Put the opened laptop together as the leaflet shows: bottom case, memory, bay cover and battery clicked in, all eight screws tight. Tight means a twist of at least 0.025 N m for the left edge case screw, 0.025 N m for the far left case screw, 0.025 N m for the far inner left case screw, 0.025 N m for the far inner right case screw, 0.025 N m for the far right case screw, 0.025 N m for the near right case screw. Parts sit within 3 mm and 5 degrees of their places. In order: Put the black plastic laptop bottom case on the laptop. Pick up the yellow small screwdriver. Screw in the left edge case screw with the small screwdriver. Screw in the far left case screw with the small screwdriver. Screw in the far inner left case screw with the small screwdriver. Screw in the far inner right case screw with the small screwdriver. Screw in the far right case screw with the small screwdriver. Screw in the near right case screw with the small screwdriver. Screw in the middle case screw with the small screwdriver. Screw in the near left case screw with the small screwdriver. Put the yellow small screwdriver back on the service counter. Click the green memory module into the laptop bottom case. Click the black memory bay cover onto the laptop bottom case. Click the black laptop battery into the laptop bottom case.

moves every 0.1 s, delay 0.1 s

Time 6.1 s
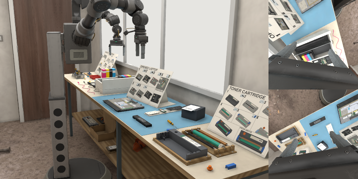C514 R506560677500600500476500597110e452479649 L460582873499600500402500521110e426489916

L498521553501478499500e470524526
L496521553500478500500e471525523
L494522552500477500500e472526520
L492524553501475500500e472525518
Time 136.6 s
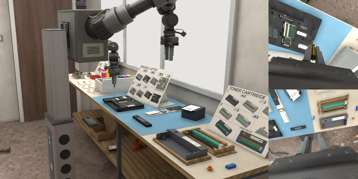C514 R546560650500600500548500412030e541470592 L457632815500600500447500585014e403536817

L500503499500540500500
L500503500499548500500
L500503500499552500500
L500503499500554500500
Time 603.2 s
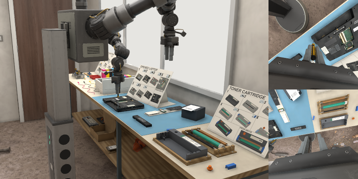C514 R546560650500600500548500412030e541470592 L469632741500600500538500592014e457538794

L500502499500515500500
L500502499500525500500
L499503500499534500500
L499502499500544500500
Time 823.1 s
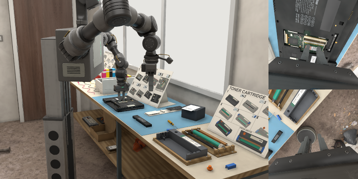C514 R517585576500600500490500401030e481496531 L473660788500600500410500457024e445542817

L498503501
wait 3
L498502502
hold
hold
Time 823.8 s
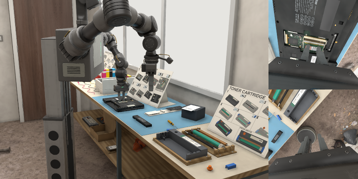C514 R517585576500600500490500401030e481496531 L473660789501600499409500458024e445542817

hold
L498502502
hold
hold
hold
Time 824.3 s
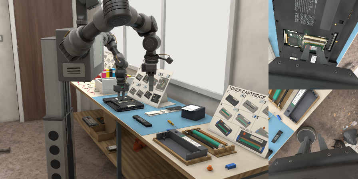C514 R517585576500600500490500401030e481496531 L472660789501600499409500458024e445541817

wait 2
L499500501
L499498501500500501476
L500493499499500500500
L500489497497500499500
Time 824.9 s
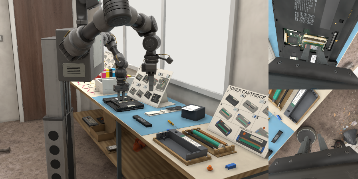C514 R517585577500600500490500401030e481496531 L472660789500600499409500458024e445541817

L501490494492500496500
L503495492487499494500
L503498491484499492500
L504499490483499491500
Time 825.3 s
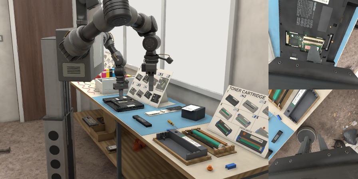C514 R517585576500600500490500401030e481496531 L473657786506599487409500458000e439538818

L503498490483499492500
L503498490484499493500
L502498493488499494500
L501498496492499496500
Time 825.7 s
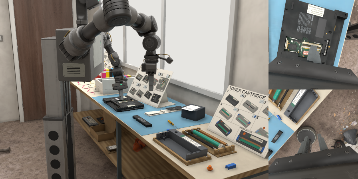C514 R517585577500600500490500401030e481496531 L474656783516592465410500456000e435536818

L501500497496500498500
L501502499
L500504500
L499504500
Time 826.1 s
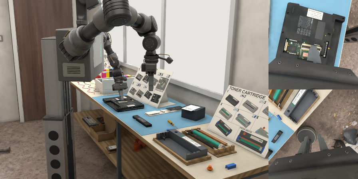C514 R517585577500600500490500401030e481496531 L475656782519590461410500456000e435537818

L500504499e507501500
L500504500e507500499
Le505500499
L500501500
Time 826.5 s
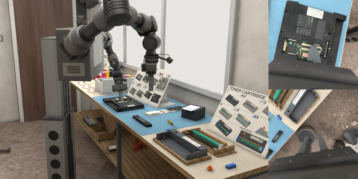C514 R517585576500600500490500401030e481495531 L474658782519590461410500456000e437537818

hold
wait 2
L500501500
L500502500
L500503500
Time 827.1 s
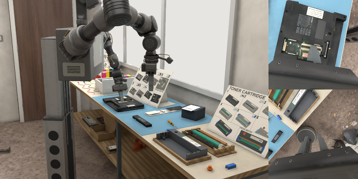C514 R517585576500600500490500401030e481495531 L474658782519590461410500456000e438537818

L500503500
L500502500
L500501500
L499501500
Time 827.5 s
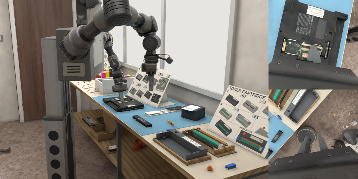C514 R517585577500600500490500401030e481495531 L474659782519590461410500456000e439538818

hold
L499500501
hold
hold
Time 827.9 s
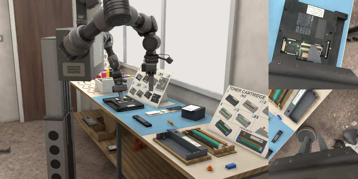C514 R517585576500600500490500401030e481495531 L474660782519590461410500456000e439538818

L500500501
hold
hold
hold
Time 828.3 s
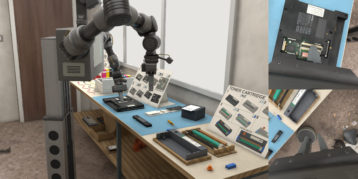C514 R517585576500600500490500401030e481495531 L474660782519590461410500456000e439538818

hold
hold
L499500500
hold
L498501501
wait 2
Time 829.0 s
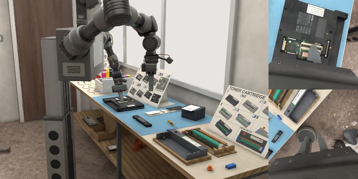C514 R517585576500600500490500401030e481495531 L474660782519590461410500456000e439538818

hold
L499501501
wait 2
L499496502501500500520
L499492503503500501500
L499493504508499504500
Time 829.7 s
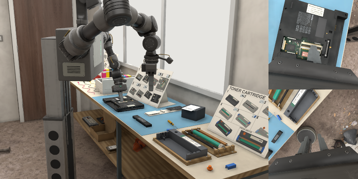C514 R517585576500600500490500401030e481495531 L474659783519590461410500456002e438537818

L498497506513499507500
L499500507516500508500
L499501508517501508500
L499501508517500508500
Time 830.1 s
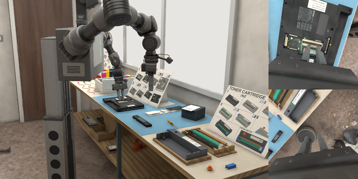C514 R517585576500600500490500401030e481495531 L473657785512596476410500456020e437536818

L499500508515500508500
L499500505511500506500
L499500503508500504500
L499502502505500502500
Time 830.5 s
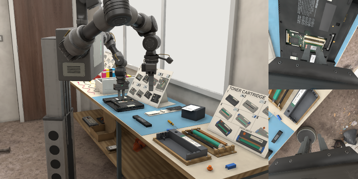C514 R517585577500600500490500401030e481495531 L473658788502600496410500456020e443539818

L500503501
L500504500
L500505500
L500505500
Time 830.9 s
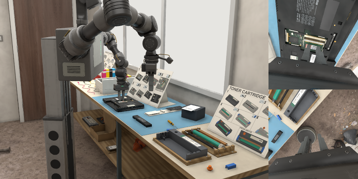C514 R517585576500600500490500401030e481495531 L472659789500600500410500456020e445540817

L500505500
L500504500
L499504500
L499503500
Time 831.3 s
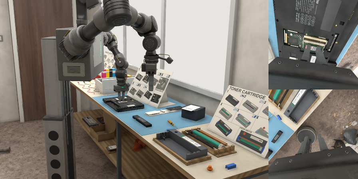C514 R517585576500600500490500401030e481495531 L473661789500600500410500456020e446541817

L500503500
hold
hold
hold
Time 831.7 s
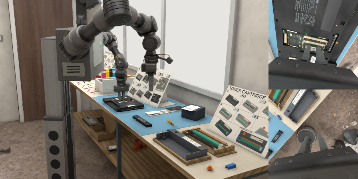C514 R517585576500600500490500401030e481495531 L473661789500600500410500456020e447542817

L500499500
L501494500500500500540
L506488498500497500540
L512484494500494500540
L521482490500490500540
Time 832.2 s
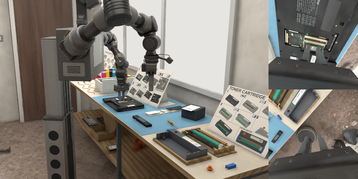C514 R517585577500600500490500401030e481495531 L473659789500600500411500455025e446541817

L530483487500486500536
L539486483500482500500
L546490480500479500500
L550494479500477500500
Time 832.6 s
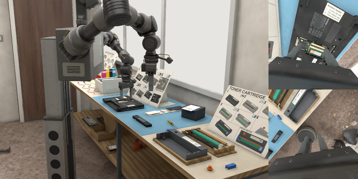C514 R517585576500600500490500401030e481495531 L484652783500600500421500439076e451542817

L551496477500476501500
L551497476500475501500e549512483
L550497475500475500500
L549496474500475500500
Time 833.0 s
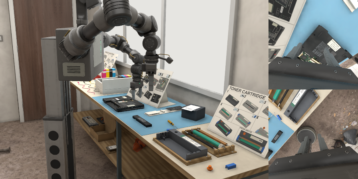C514 R517585577500600500490500401030e481495531 L505650774500600499445499416076e469549811

L548496472500474500500
L548496470500474500500
L547497468501473500500
L546496467501472500500
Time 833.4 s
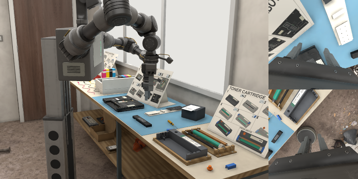C514 R517585577500600500490500401030e481495531 L525649763500600499478499402076e487552802

L545496466500472499500
L544497468500472499500
L543498471500474500500
L543501480500477500500e531503464
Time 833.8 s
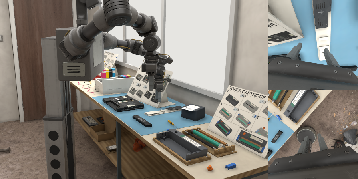C514 R517585576500600500490500401030e481495531 L543648750500600500518500402076e502556789

L544504490500481500500e527501466
L541508503500486499500
L537512512500490499500
L530515519
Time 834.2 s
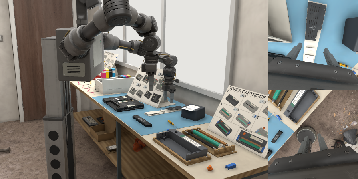C514 R517585576500600500490500401030e481495531 L561649745500600499544500410076e513557775

L524517522501498499500
L517516519
L511514513
L505510507500501500500
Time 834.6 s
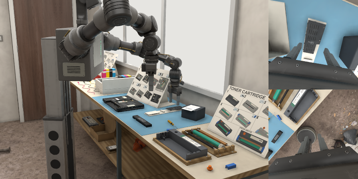C514 R517585577500600500490500401030e481495531 L571655753500600500549500413076e518560766

L502507503
L500504501
hold
hold
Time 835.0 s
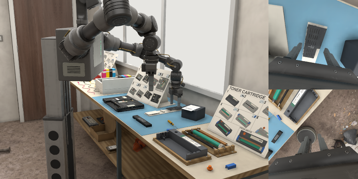C514 R517585576500600500490500401030e481495531 L573659754500600499548500412076e519562763

hold
L500506501
L501512501
L500514501
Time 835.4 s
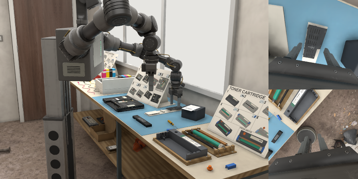C514 R517585576500600500490500401030e481495531 L573659755500600500548500412076e519563763

L500511500
L500507500
hold
hold
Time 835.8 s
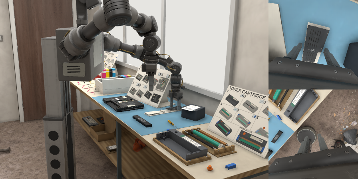C514 R517585576500600500490500401030e481495531 L573664755500600500548500412076e519566760

L500499500500500500480
hold
hold
hold
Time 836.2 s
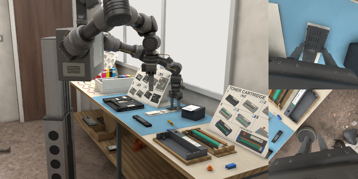C514 R517585576500600500490500401030e481495531 L573664755500600500548500412062e519566760

hold
L500500500500500500494
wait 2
L499496500
L499490499
L496482496
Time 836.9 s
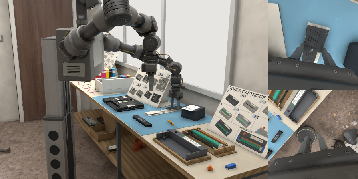C514 R517585576500600500490500401030e481495531 L573663755500600500548500412061e519565760

L492476492
L488468487
L484462484
L479459481500499500500e493474523
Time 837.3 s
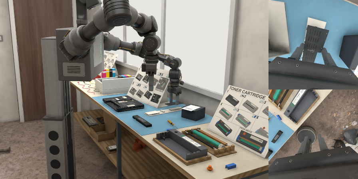C514 R517585577500600500490500401030e481495531 L569652751501600500548500412061e517560768

L475460479500497500500e494469520
L472464482500493501500e494468517
L471470488500488501500e494471515
L470478497499481501500e490475518
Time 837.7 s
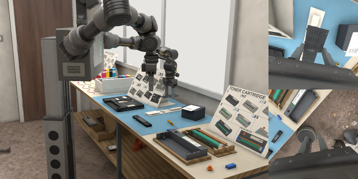C514 R517585576500600500490500401030e481495531 L559637743501600500554500416061e514548776

L470485505499476501500e488477519
L471491512499470501500e484485521
L471496517500466501500e481492522
L471499520500465501500
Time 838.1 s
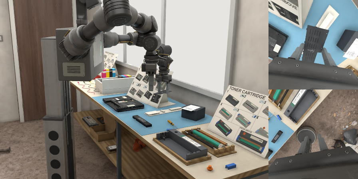C514 R517585576500600500490500401030e481495531 L548631746501600500580499440061e509540784

L471500521500465501500
L471500521500465501500
L471500521500464500500
L472500521500464500500
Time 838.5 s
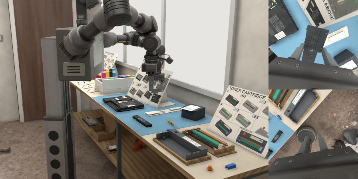C514 R517585576500600500490500401030e481495531 L536631754500600500599500486061e499540794

L471500521499464500500
L470500521499465500500
L470500521500465500500
L470500520500465501500
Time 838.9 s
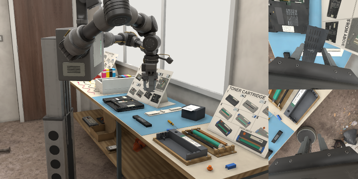C514 R517585576500600500490500401030e481495531 L524631763501600500594499535061e487541803

L469500520500465501500
L468500520500465500500
L468500520500465500500
L467500520500465500500
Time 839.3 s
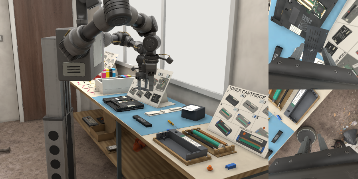C514 R517585576500600500490500401030e481495531 L512631771501600500566499576061e474541810

L467500519500465500500
L467500519500465500500
L467500519499464501500
L469501518499465501500
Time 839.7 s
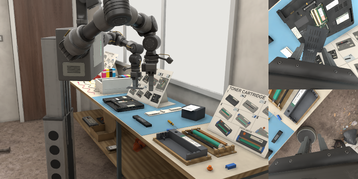C514 R517585577500600500490500401030e481495531 L498631779500600500521499598061e458540815

L470503517500466500500
L472508516500469500500e467498503
L475514515500473500500e472499501
L481521512500479500500e482501500
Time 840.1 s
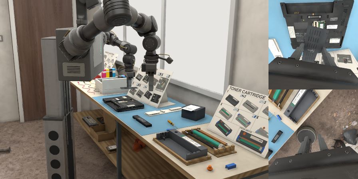C514 R517585576500600500490500401030e481495531 L486634786500600500475500597061e443539818

L486527509500484500500e491502500
L490531506500490500500
L494531504
L496527502
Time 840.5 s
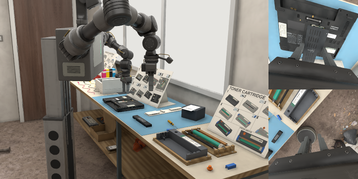C514 R517585577500600500490500401030e481495531 L481645789500600500456500590061e440540818

L499522500
L500515499
L500509500
hold
